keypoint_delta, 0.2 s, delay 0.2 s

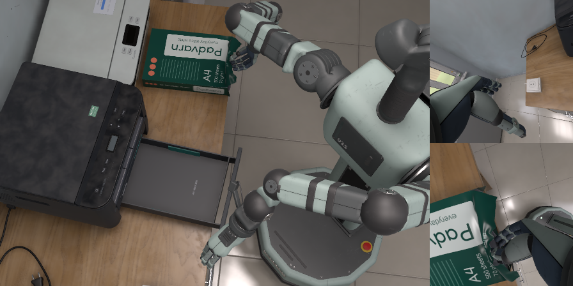R 76 1687 1054, -85 48 -21, 46 88 13, 14, tips 13 26 105, 17 52 105, 4 52 106, -10 53 102. L 24 1350 314, 0 100 0, 78 0 62, 81, tips 13 10 103, 18 -89 104, 3 -89 105, -11 -90 102. Camera 2501, 1 92 40, 100 -1 0

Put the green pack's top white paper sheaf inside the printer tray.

R498501501498496499502503501t500500499i500500500m500500500r500500500 L500500500500500500500500500
